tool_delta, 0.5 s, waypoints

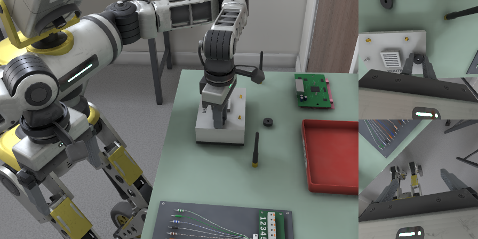R -222 512 440, 0 100 0, -56 0 -83, 110. L 54 651 738, 1 100 0, -40 0 -92, 23. Base. Camera 725, -5 66 75, 100 7 0

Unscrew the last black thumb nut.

R499500500 L499499499500500375491 B500500500
